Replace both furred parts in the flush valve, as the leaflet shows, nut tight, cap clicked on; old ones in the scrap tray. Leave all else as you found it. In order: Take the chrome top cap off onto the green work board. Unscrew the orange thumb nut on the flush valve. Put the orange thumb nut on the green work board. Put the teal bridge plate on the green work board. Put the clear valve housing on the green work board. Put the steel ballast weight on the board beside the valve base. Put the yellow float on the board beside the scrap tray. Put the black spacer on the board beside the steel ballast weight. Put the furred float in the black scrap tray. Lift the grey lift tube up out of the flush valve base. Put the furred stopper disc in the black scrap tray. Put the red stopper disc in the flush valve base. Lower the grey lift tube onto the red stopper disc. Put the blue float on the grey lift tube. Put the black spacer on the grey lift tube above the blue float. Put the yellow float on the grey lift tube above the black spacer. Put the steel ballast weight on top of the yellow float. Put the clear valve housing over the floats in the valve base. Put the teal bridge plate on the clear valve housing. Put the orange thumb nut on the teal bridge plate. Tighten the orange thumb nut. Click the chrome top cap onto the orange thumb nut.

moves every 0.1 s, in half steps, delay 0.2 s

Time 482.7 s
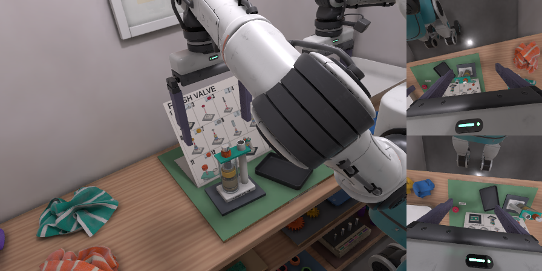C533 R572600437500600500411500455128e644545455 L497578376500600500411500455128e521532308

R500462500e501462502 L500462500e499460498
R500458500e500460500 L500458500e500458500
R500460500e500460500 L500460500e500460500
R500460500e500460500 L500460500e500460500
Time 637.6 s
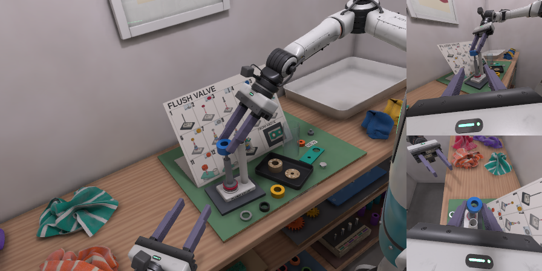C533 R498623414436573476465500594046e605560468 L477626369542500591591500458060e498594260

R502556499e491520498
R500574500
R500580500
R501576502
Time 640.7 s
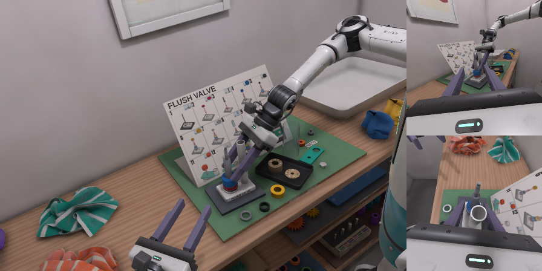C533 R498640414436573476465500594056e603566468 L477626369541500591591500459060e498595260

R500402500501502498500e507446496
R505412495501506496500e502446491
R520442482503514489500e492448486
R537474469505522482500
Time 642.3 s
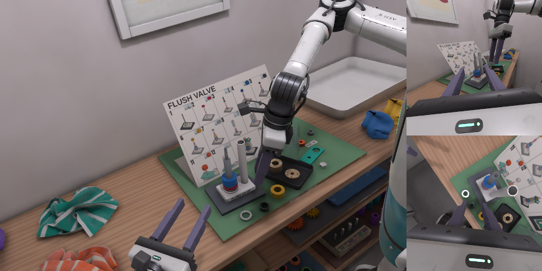C533 R519640398477597505524500597047e577551450 L477626369541500591591500459060e498594260

R505568496490526480500
R503564497491524482500
R501548498494518485500
R502530499495512491500e489514489
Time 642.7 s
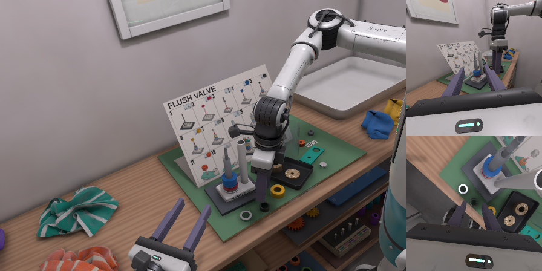C533 R521655397494600502543500590047e572562446 L477626369541500591591500459060e498594260

R500514500e497504497
hold
hold
hold
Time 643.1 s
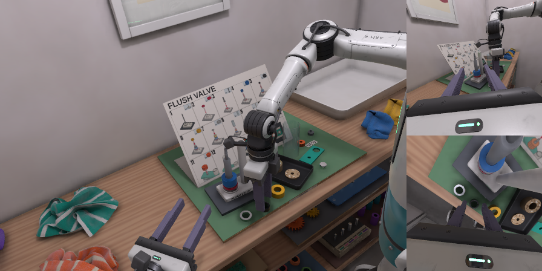C533 R521661396500600500550500587047e571565445 L477626369541500591591500459060e498594260

R500510500
R500520500
R500522500
R500518500
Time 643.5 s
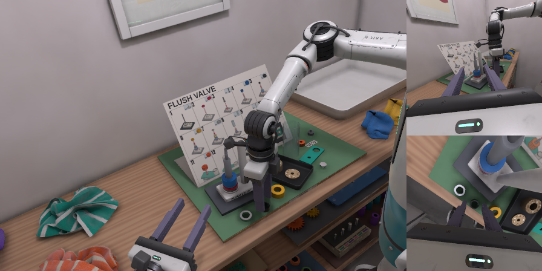C533 R521662396500600500549500587047e570566445 L477626369541500591591500459060e498594260

R500512500
hold
hold
R500500500500500500482
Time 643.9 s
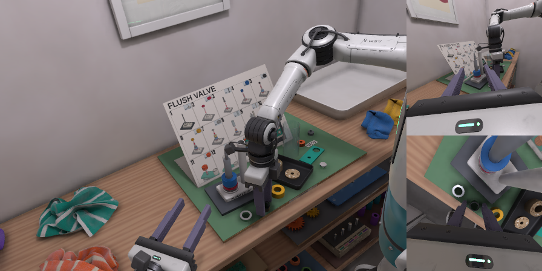C533 R521666396500600500549500587047e570567445 L477626369541500591591500459060e498594260

hold
hold
hold
hold
hold
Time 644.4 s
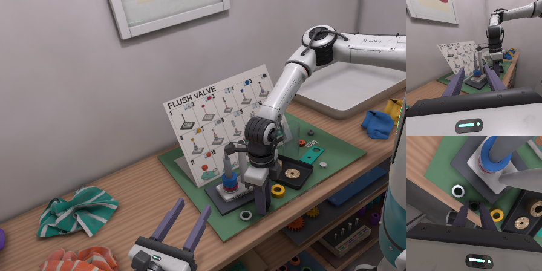C533 R521666396500600500549500587030e570567445 L477626369542500591591500458060e498594260

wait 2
R500484500500496500500
R498464501500490500500
R496440501500478500500
R497424503500468500500
R493414506500464500500
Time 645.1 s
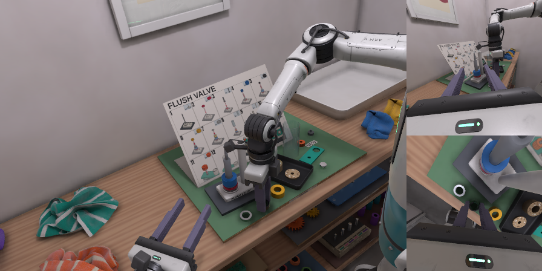C533 R521660396500600500544500590030e571564446 L477626369542500591591500458060e498594260

R488414510500462500500
R483414513499462498500
R480416516499462498500
R473420522500462500500
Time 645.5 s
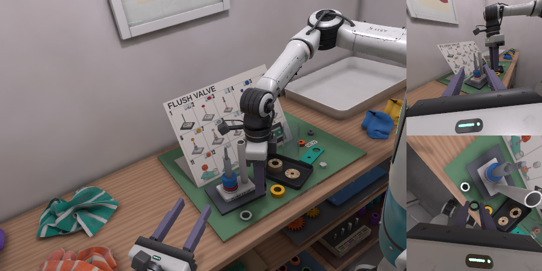C533 R519642398500600500518500598030e574555447 L477626369542500591591500458060e498594260

R466424526500462500500
R459430532500460500500
R452438536502460499500
R445452542502462499500
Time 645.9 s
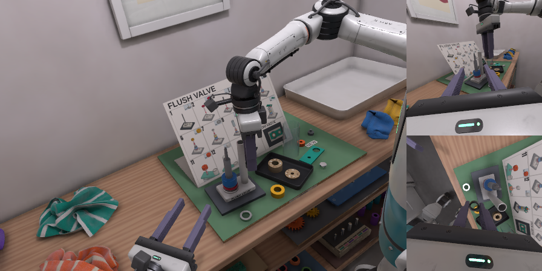C533 R512624403500600499489501599030e574550445 L477626369542500591591500458060e498594260

R444470545501464502500
R456494535501472502500
R472510520501482502500
R488510510500490500500
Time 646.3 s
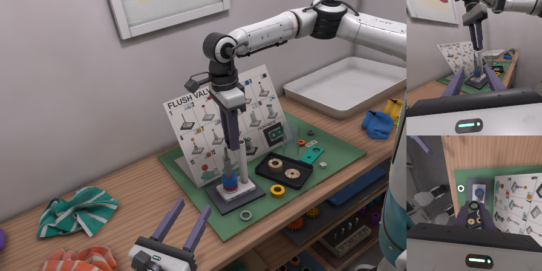C533 R501615412500600499462501593030e570550440 L477626369541500591591500459060e498594260

R497504503
hold
R500500500502502501500
R500500500
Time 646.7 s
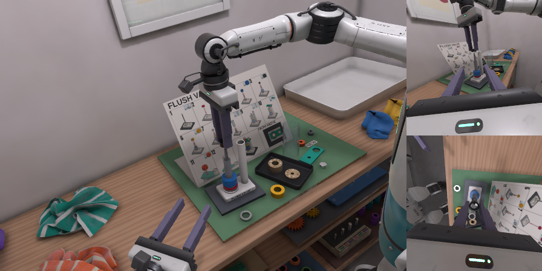C533 R498616414501600499456501590030e569552440 L477626369541500591591500459060e498594260

R500500500500500500500
hold
hold
hold
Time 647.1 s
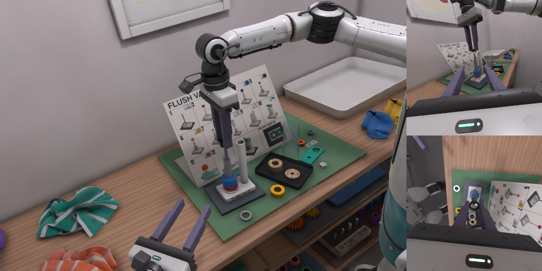C533 R498616414500600500457500590030e569551440 L477626369541500591591500459060e498594260

hold
R500514500
R500530500
R498548501
R498556501
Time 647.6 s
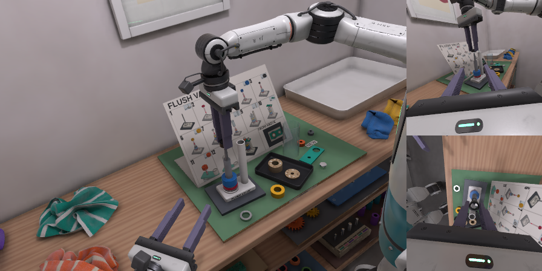C533 R498619414500600500457500590030e569553440 L477626369541500591591500459060e498594260

R500550500
R500538500e501512504
R500542500e498510501
R500552500e499522502
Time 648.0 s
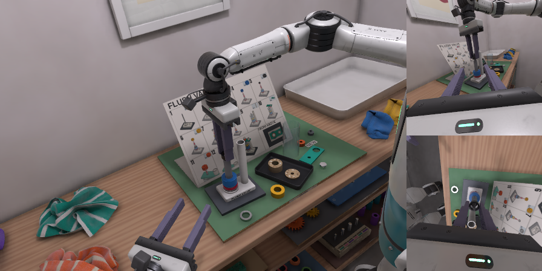C533 R498629414500600500457500590030e568558441 L477626369541500591591500459060e498594260

R500560500
R500560500
R500546500
R500526500
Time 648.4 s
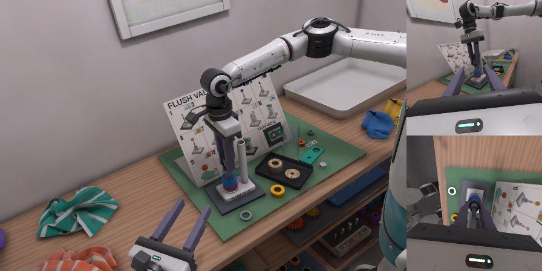C533 R498641414501600500456500590030e567563441 L477626369541500591591500459060e498594260

R500510500
hold
R500500500
hold
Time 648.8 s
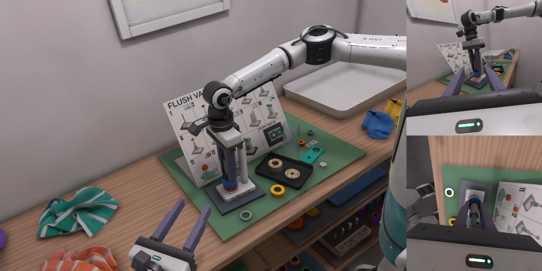C533 R498646414500600500456500590030e567565441 L477626369542500591591500458060e498594260

R500500500500500500511
hold
hold
hold
hold
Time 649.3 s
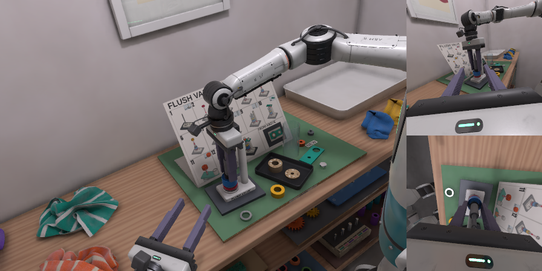C533 R498646414500600500456500590041e567565441 L477626369542500591591500458060e498594260

hold
R500484500
R500464500
R500434500
R500410500
R500396500
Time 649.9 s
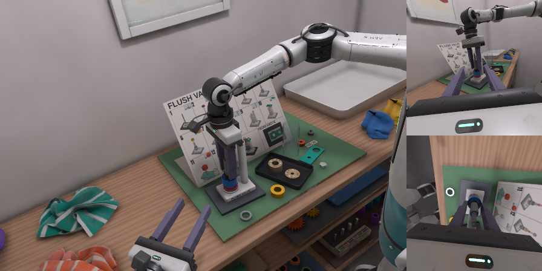C533 R498641414500600500457500590041e568561441 L477626369542500591591500458060e498594260

R499398498500500500516
R503412497
R512432492
R538462479500498500500
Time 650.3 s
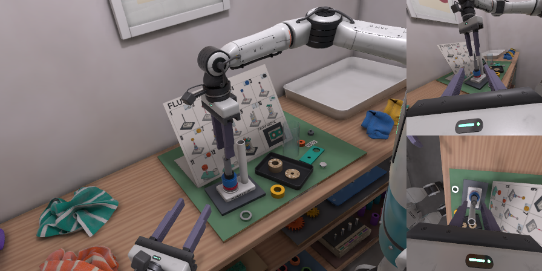C533 R498619414500600500457500590041e569551440 L477626369542500591591500458060e498594260

R568490467
R587514468499498498500e543486542
R590532471499496498500
R587552478499496498500
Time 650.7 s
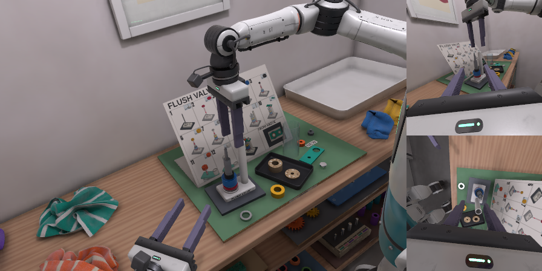C533 R509612409499600500456499590057e576547446 L477626369542500591591500458060e498594260

R583568485
R573580492498498499500
R560588498499496498500
R543594507499496498500
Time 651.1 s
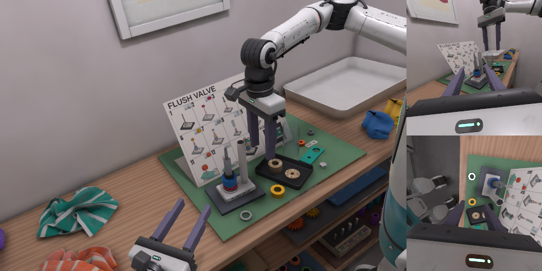C533 R529627404499600500453500588057e584551455 L477626369542500591591500458060e498594260

R528598511499496498500
R511600518500496500500
R497594519e497544505
R490572517500498500500e491532496
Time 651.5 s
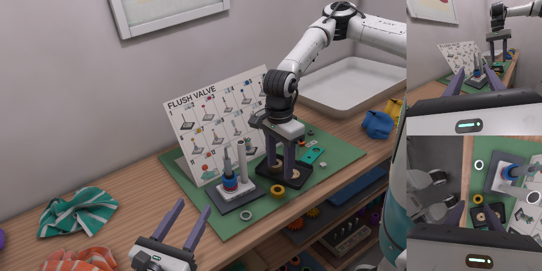C533 R535645406500600500451500587057e586561459 L477626369541500591591500459060e498594260

R489544511
R493520506
hold
hold
